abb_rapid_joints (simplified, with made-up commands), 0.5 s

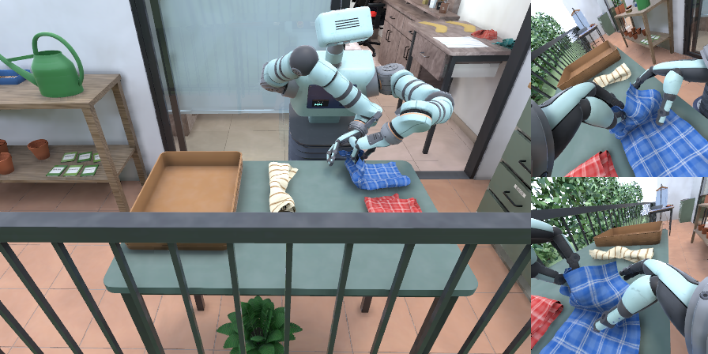R joints 145 17 -113 101 -143 123 -9, 566 8 871, 83 5 -55, 7 -100 0, 81, tips 12 -11 103, 18 89 104, 3 90 105. L joints 108 41 -57 60 153 -106 -1, 613 39 911, -29 -2 -96, -7 100 0, 0, tips 10 -42 101, 17 -47 105, 2 -48 105. Torso joints 82. Base. Camera 1467 -206 1468, -81 -4 -59, -4 100 -2
T_ROB_R: MoveAbsJ [145.5,16.9,-113.0,101.2,-143.0,122.7,-8.9], v10, fine, tool0;
T_ROB_R: g_MoveTo 80.6;
T_ROB_R: Set_thumb [12.5,-10.5,103.2];
T_ROB_R: Set_index [18.0,89.2,104.1];
T_ROB_R: Set_middle [3.4,89.8,105.1];
T_ROB_L: MoveAbsJ [107.6,41.4,-56.6,60.0,152.9,-105.8,-1.2], v10, fine, tool0;
T_ROB_L: g_MoveTo 0.0;
T_ROB_L: Set_thumb [10.2,-41.9,101.3];
T_ROB_L: Set_index [17.3,-47.4,105.1];
T_ROB_L: Set_middle [2.1,-47.8,105.1];
Set_torso [82.2];
Set_base [0.0,0.0,0.0];

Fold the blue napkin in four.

T_ROB_R: Set_thumb [12.5,-10.7,103.1];
T_ROB_R: Set_index [17.9,89.4,104.0];
T_ROB_R: Set_middle [3.5,89.7,104.9];
T_ROB_L: Set_thumb [16.2,-63.8,88.2];
T_ROB_L: Set_index [16.6,-27.4,95.1];
T_ROB_L: Set_middle [4.1,-36.8,100.1];
Set_base [0.1,-0.1,0.0];
